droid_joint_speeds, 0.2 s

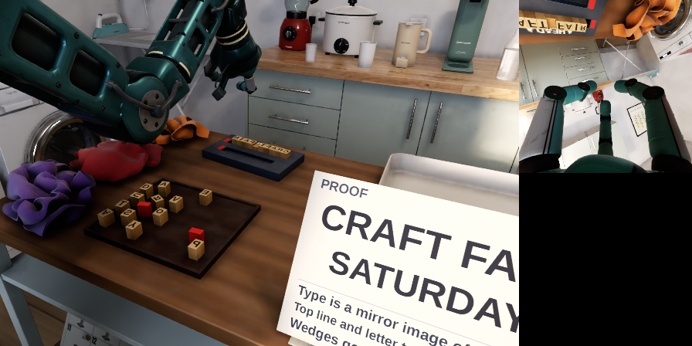R joints -2 44 85 -9 -100 -61, 718 72 204, 67 46 -58, 6 75 66, 32, tips 0 -24 152, 21 12 152, -21 12 152. Torso joints 689. Base. Camera 1 -355 406, 79 39 -47, 45 -89 2

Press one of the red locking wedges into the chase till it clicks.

[-0.08, -0.58, 0.83, 0.15, -0.47, 1.92, 0.78, 0.000, 0.000, 0.000, 0.000, 0.000, 0.000, 0.000, 0.000, 0.000, 0.000, 0.000, 0.000, 0.00]
